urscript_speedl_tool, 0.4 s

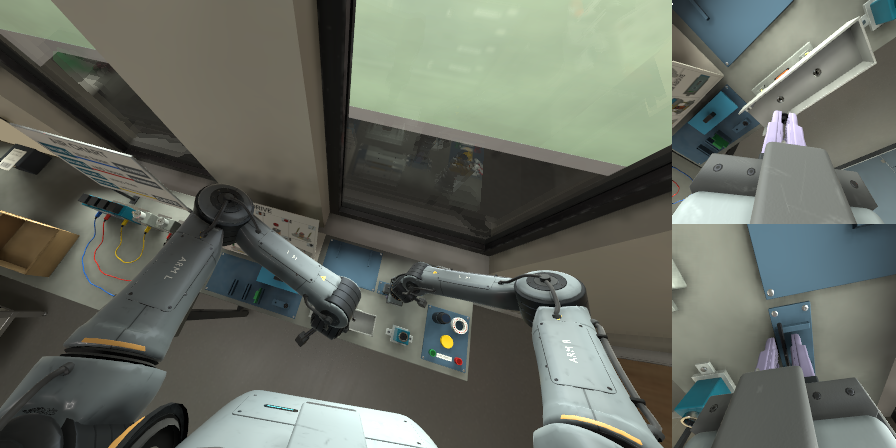R 221 951 65, 0 100 0, 29 0 96, 22. L -15 759 -14, 0 100 1, 42 1 -91, 9. Base. Head 8 69. Camera 966, 0 93 36, 100 0 0

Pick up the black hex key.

speedl(in_tool([0.000, 0.001, 0.000, 0.00, 0.00, 0.00]), a=5) # right
rq_move(195) # right
speedl(in_tool([0.131, 0.103, 0.046, 0.01, -0.01, -0.38]), a=5) # left
rq_move(254) # left
set_base([0.000, 0.000, 0.000])
set_head([0.00, 0.00])
